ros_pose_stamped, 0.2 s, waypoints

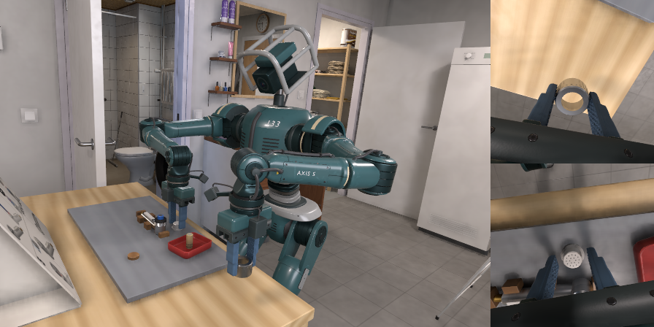R 422 -36 37, 0 1 -100, 0 100 1, 42. L 519 341 106, -1 0 -100, -100 0 1, 43. Base. Camera 963 755 467, -70 -67 -24, -70 71 7
right_pose: {position: {x: 0.4223, y: -0.0360, z: 0.0365}, orientation: {x: 0.001, y: -1.000, z: -0.004, w: 0.000}}
right_gripper: {position: 0.0418}
left_pose: {position: {x: 0.5190, y: 0.3405, z: 0.1060}, orientation: {x: 0.708, y: -0.707, z: -0.003, w: 0.003}}
left_gripper: {position: 0.0435}
base: {forward: 0.0000, left: 0.0000, turn_left: 0.000}

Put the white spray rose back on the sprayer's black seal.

right_pose: {position: {x: 0.4227, y: -0.0359, z: 0.0330}, orientation: {x: 0.001, y: -1.000, z: -0.005, w: 0.000}}
left_pose: {position: {x: 0.5189, y: 0.3406, z: 0.1065}, orientation: {x: 0.707, y: -0.707, z: -0.003, w: 0.002}}
left_gripper: {position: 0.0335}
base: {forward: 0.0000, left: -0.0001, turn_left: 0.000}
